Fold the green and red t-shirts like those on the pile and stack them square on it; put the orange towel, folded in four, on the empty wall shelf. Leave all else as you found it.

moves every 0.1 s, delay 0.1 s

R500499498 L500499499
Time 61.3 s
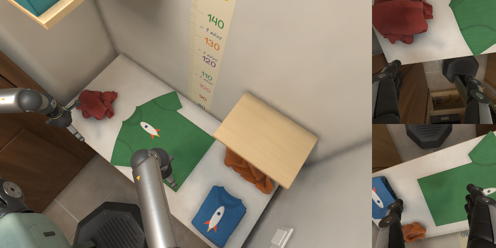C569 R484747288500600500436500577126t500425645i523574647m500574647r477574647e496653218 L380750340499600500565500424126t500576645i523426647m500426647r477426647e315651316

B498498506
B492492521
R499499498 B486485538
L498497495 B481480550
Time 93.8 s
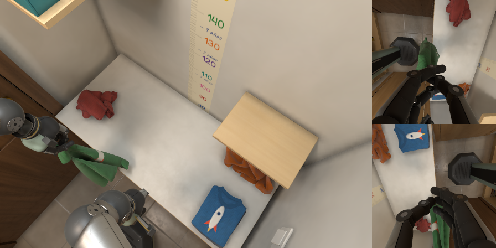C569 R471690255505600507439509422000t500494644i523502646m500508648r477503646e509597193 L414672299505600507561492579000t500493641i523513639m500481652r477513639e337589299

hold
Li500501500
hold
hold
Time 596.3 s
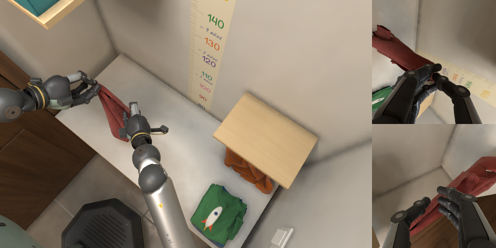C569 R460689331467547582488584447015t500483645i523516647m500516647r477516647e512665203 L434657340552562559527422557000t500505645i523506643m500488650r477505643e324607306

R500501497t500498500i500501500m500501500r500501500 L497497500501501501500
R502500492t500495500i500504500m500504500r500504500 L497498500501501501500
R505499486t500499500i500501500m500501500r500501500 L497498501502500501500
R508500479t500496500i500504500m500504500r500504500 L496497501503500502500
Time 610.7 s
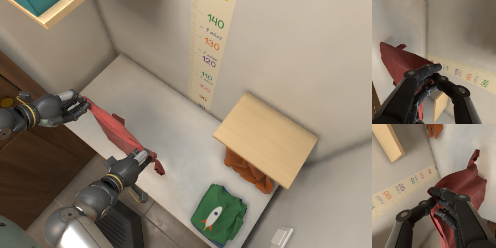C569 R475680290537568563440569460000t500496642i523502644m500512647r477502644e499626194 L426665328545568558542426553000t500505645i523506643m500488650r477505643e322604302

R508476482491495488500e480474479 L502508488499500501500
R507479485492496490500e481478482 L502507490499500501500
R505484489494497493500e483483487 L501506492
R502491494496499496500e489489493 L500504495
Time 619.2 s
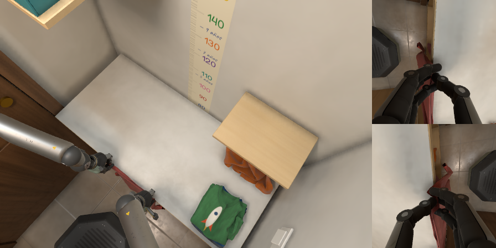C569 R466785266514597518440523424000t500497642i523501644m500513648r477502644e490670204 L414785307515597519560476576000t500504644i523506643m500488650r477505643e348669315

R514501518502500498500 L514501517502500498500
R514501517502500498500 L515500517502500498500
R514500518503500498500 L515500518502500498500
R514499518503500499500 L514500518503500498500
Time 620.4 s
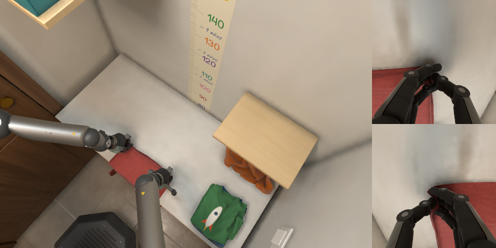C569 R487786292522594527442535426000t500497642i523501644m500513648r477502644e485676212 L434786333522594527558465574000t500504644i523506643m500488650r477505643e356676313

R513498516502500499500 L514498516
R509499511 L508499511501500499500
R504498506501500499500 L503498506
L500499501
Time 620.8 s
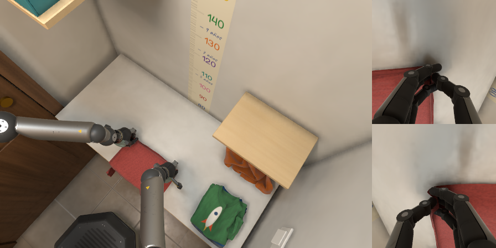C569 R492786298523593529443537427000t500497642i523501644m500513648r477502644e483678214 L439786340523593529557463573000t500504644i523506643m500488650r477505643e360677311

hold
hold
hold
hold
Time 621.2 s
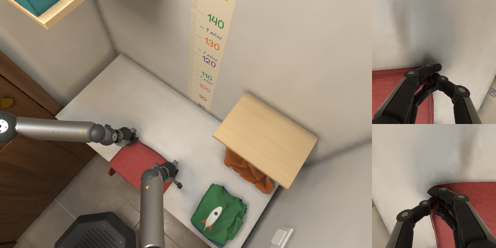C569 R492786298523593529443538427000t500497642i523501644m500513648r477502644e483678215 L439786340523593529557462573000t500504644i523506643m500488650r477505643e360677310

R500500498 L500500499
hold
hold
hold
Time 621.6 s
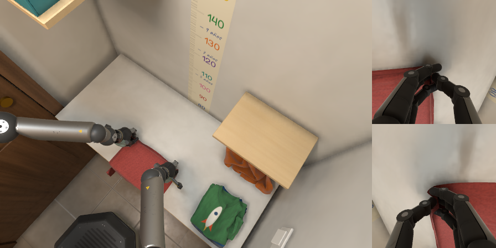C569 R492786298523593529443538427000t500497642i523501644m500513648r477502644e483679214 L439786340523593529557462573000t500504644i523506643m500488650r477505643e361677310

hold
B503500500
B510500500
B519500500
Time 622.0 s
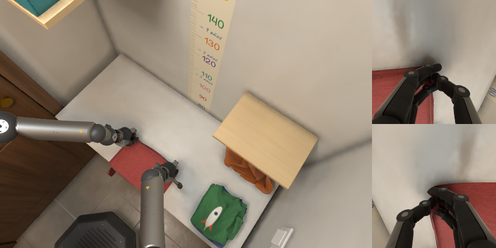C569 R493786299524593530443538427000t500497642i523501644m500513648r477502644e483679215 L440786340524593530557462573000t500504644i523506643m500488650r477505643e361677311

B528499500
B536499499
B542499499
B544499500
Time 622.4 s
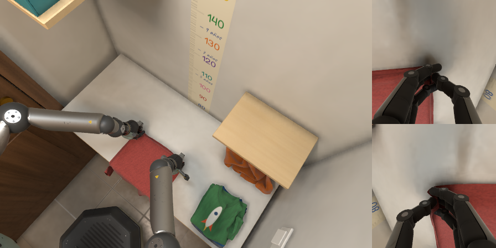C569 R501787309523593529443538427000t500497642i523501644m500513648r477502644e490679224 L449786351523593529557462573000t500504644i523506643m500488650r477505643e368677319

B546499500
B546499499
B543500499
B540500500
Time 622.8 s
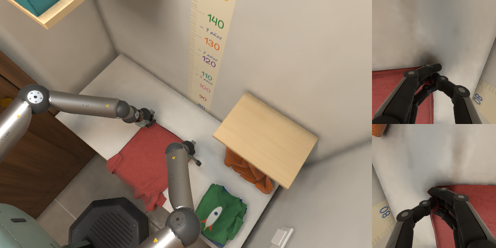C569 R514787324523593529443538427000t500497642i523501644m500513648r477502644e503679239 L462787366523593529558463573000t500504644i523506643m500488650r477505643e381677335

B535499500
B528499500
B519500500
B510500500
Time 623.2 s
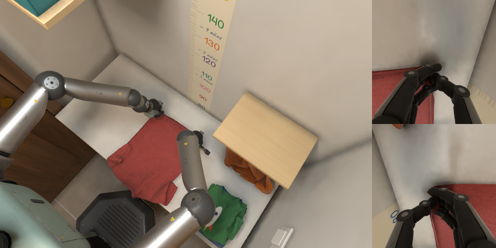C569 R523787336523593529443537427000t500497642i523501644m500513648r477502644e513678250 L471787378523593529558463573000t500504644i523506643m500488650r477505643e391677347

hold
hold
hold
hold
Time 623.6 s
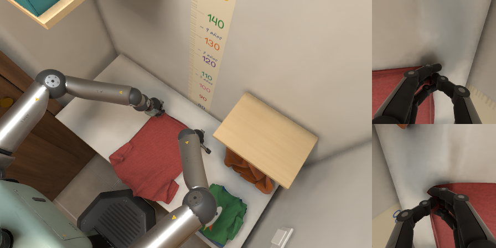C569 R524786336524593530443538427000t500497642i523501644m500513648r477501644e515678252 L471786378524593530557462573000t500504644i523506643m500488650r477505643e392677349

hold
hold
hold
hold
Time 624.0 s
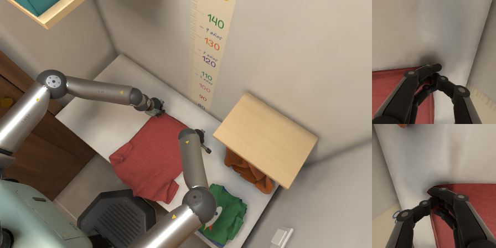C569 R524787336523593529443537427000t500497642i523501644m500513648r477501644e514679253 L472787378523593529558463573000t500504644i523506643m500488650r477505643e392677349

hold
hold
hold
R500499500t500506497i500501500m500488496r500501500 L500499500t500489494i500499500m500517493r500498501
R501499501t500501500i500504502m500492497r500504502 L501499501t500494497i500495501m500513494r500495502e501507499
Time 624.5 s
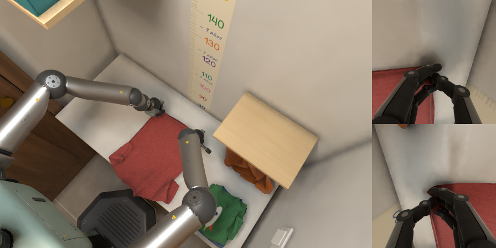C569 R524786336523593529443538427000t500497642i523501644m500513648r477501644e515679253 L471786378523593529558462573000t500504644i523506643m500488650r477505643e392677349

R501499501t500491503i500511503m500499499r500510503 L501499501t500504500i500488503m500506496r500489503
R501500501t500492503i500508503m500497499r500507503 L500500501t500503501i500491503m500508496r500492503
R501500501t500488503i500509502m500500499r500508502 L501500501t500507501i500491502m500505496r500491502
R501499501t500494501i500503500m500499499r500502500 L501499501t500504501i500496501m500506496r500495501
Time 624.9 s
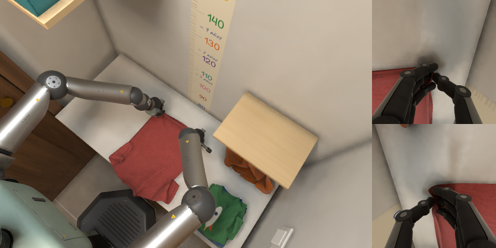C569 R525787337523593529443538427002t500492644i523508646m500512647r477509646e514679253 L472786379524593529558462573000t500506644i523497646m500489649r477497646e392678349

R501499502t500494500i500505500m500503499r500504500 L501499501t500507500i500494500m500502496r500493500
Rt500499500i500501500m500501500r500501500 L501499501t500504500i500497500m500503497
R500499501t500497500i500504500m500504500r500504500 L501500501t500506500i500495501m500499499r500492501
R502499502t500499500i500502500m500502500r500502500 L501499502t500502500i500497501
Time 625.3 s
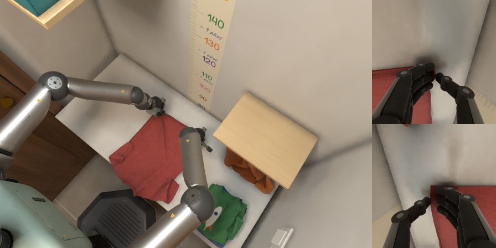C569 R525787338523593529443538427010t500485645i523513646m500513646r477512647e514679254 L473787380523593529558462573004t500513645i523492646m500491645r477491646e393679348

R503499504502500499500t500495500i500505500m500505500r500505500 L502499504502500499500t500504500i500494500m500494500r500491501
R504499505504500497500t500499500i500501500m500502500r500502500 L504499506504500497500t500501500i500497500m500496501r500496501
R507498508505500496500t500496500i500504500m500504500r500504500 L506499508505500496500t500504500i500494500m500494501r500497500
R508498510507500495500t500498500i500501500m500501500r500502500 L508498510507500494500t500501500i500497500m500497501r500501500
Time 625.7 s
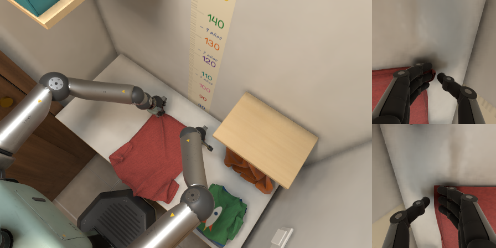C569 R527787340525591532443541428016t500482645i523516647m500516646r477516647e513680254 L474787382525591532557459572011t500516645i523487647m500487645r477483647e394680348

R508498509508500494500t500495500i500505500m500504500r500505500 L508498509508500494500t500505500i500495500m500495501r500498500
R506497507507500494500t500499500i500501500m500501500r500501500 L505497507507500494500t500501500i500499500m500498501r500500499
R503496504506500495500t500496500i500504500m500504500r500504500 L503496504506500495500t500504500i500496500m500496500r500496500
R500495502505500496500t500495500i500504500m500505500r500504500 L501495502505500496500t500507500i500493500m500493500r500493500
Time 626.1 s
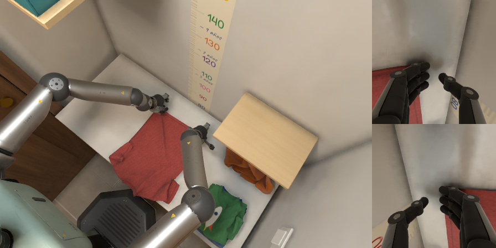C569 R531786345532585541447552433022t500479645i523520647m500519646r477520647e514681253 L478786386533585541553448567019t500519645i523483647m500483647r477483647e392681349

R498492501504500497500i500504500r500504500 L500492500503500497500i500494500m500494500r500494500
R497488502503500498500t500497500 L499488500503500498500
R495486503502500498500 L500485499503500498500
R494485504502500498500 L500485499502500498500
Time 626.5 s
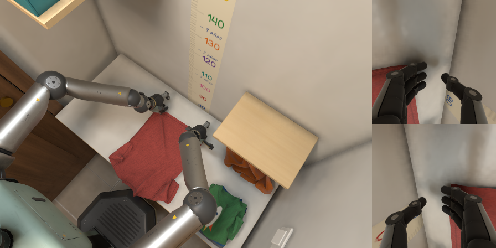C569 R530783346536581546450559436031t500475645i523523647m500524646r477523647e515680252 L479783387536581546551441563030t500525645i523477647m500477647r477477647e390680350

R494486503502500499500 L499487499501500498500
R495488501502501500500 L498489500501500499500
R491489495501503502500 L498490499501503502500
R484489488499506504500 L496490498500506505500
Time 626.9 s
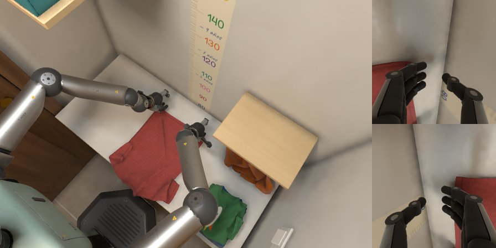C569 R528777348538579548450561438032t500474645i523524647m500524646r477524647e515677251 L479778388538579548549439562032t500526645i523476647m500476647r477476647e388677351

R476486482499509507500e502491499 L494489497499509508500
R468483477499512510500e502490497 L493486497499512510500e500492501
R466482477499513511500e502492498 L492486496499513511500e500493500
R464484478498513512500 L492488496499513511500
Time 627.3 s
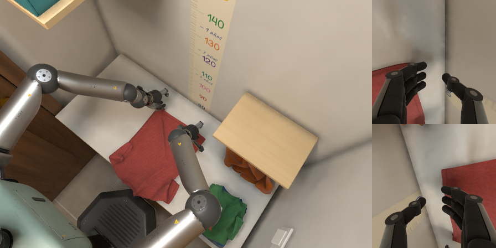C569 R519772341535583543437555445032t500474645i523524647m500524646r477524647e517673249 L477773387535583542563445555032t500526645i523476647m500476647r477476647e387672351

R465488479498513512500 L494490496499513511500
R465492480498513511500 L494493495499513511500e507497497
R465496481498514510500 L494496494499514510500e505500498
R463498483498515509500 L493499495499514509500e506501498
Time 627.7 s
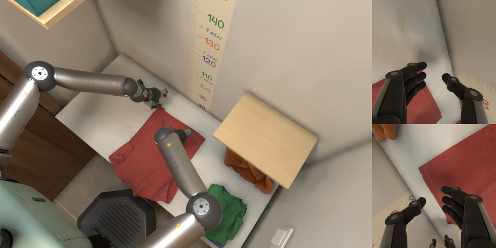C569 R503767332528589535419542459032t500474645i523524647m500524646r477524647e517672249 L474769385528590534581458541032t500526645i523476647m500476647r477476647e388668351

R461500485498515508500 L493499494498515509500
R461501487498515508500e488503515 L493500493498515508500e505499497
R461501488499515508500e485495518 L493501494498515508500e507497496
R461501489499515508500e482487519 L494501493498515508500
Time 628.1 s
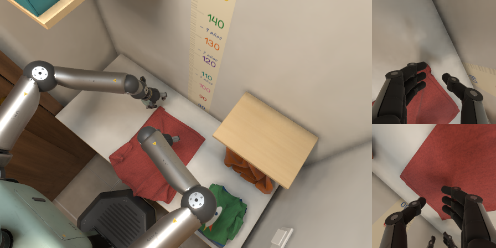C569 R487767325523593527407530478032t500474645i523524647m500524646r477524647e513673254 L471769382523594526593471522032t500526645i523476647m500476647r477476647e389666350

R462501490498515508500e481490519 L495501493498515507500
R462502490498515508500e480491518 L494502493498515508500
R463502491498515508500e482494516 L495502495498515508500e513504494
R465502491498515507500e485502513 L497502495498515508500e512508495
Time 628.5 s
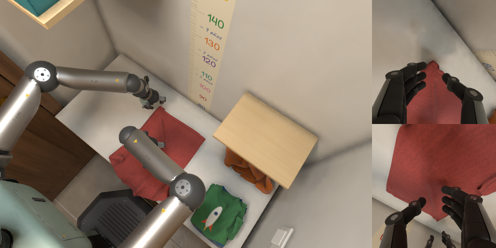C569 R469768321518596520402518500032t500474645i523524647m500524646r477524647e505668262 L468770380516597518599483501032t500526645i523476647m500476647r477476647e392664348

R465503491498516507500e486505512 L497503495498516507500e512508495
R468504490497516507500e484500512 L497504495498516506500e513509494
R468504491497516507500e485501511 L498504496498516506500e513510494
R469506492497516507500e487509510 L498505496497515505500e513512493
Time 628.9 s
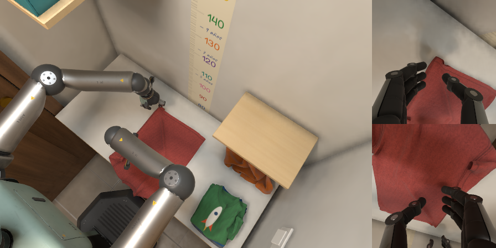C569 R454769317512598514403508523032t500474645i523524647m500524646r477524647e498668268 L467772378510599512597493477032t500526645i523476647m500476647r477476647e396667347

R471507492496515506500 L498506497497515505500e514511493
R472507492496515506500 L498508497498516506500e517514491
R472508492497516507500 L500509497498516506500e520517488
R474509493497515506500 L500509496498515505500e519517488
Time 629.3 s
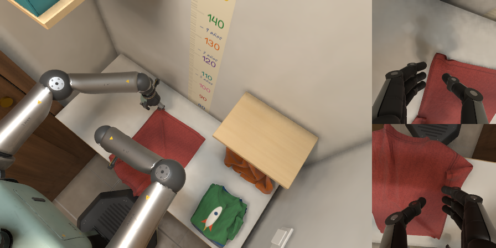C569 R441773314505600506411501545032t500474645i523524647m500524646r477524647e492672272 L466775377503600506589500455032t500526645i523476647m500476647r477476647e401671344

R480506495497512505500 L500506497498512504500e517514487
R485504496498509504500 L500504498499509503500e516512488
R492503496
L500500498500501500500
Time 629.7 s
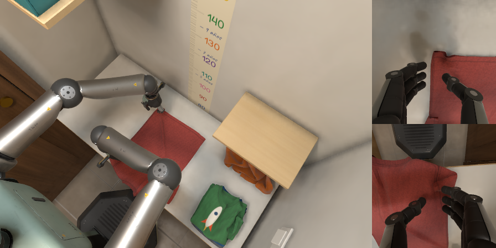C569 R431776312498600502421497561032t500474645i523524647m500524646r477524647e490678274 L466779376498600502579503439032t500526645i523476647m500476647r477476647e408676340

R500499499 L499499499
hold
hold
hold
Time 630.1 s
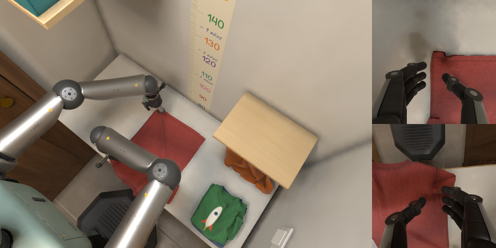C569 R431776312497600502421497562032t500474645i523524647m500524646r477524647e490678274 L466779376498600502578503438032t500526645i523476647m500476647r477476647e408677339

L499498498
R501499500
hold
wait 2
R499502499 L499501500t500499500
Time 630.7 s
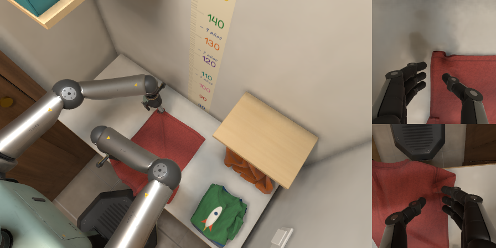C569 R431776312497600502421497562032t500474645i523524647m500524646r477524647e490678274 L466779376498600502578503438032t500526645i523476647m500476647r477476647e408677339

R498506499t500501500i500499500m500499500r500499500 L499504502i500501500m500501500
R497509499500501500500t500504499r500498500 L499508504r500501500
R496512499t500502500 L499510505t500498500i500502500m500502500r500502500
R497513499t500502500i500499500m500499500 L499511504t500496499
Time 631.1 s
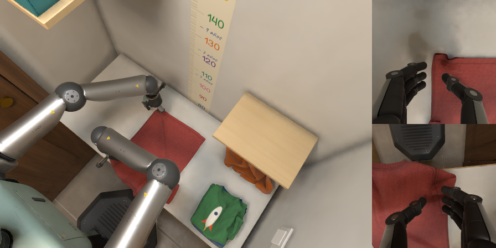C569 R430779312497600502422497562029t500476645i523523647m500523646r477523647e489680274 L466782378497600502578503438030t500525645i523477647m500477647r477477647e409679338

R498513499t500506498i500496499m500497499r500497499 L499512502t500499500r500501500
R499513499t500501500i500499500m500500501r500499500 L499512500
R499513499t500499500m500499500 L500512498
R500510499r500501500 L499509499
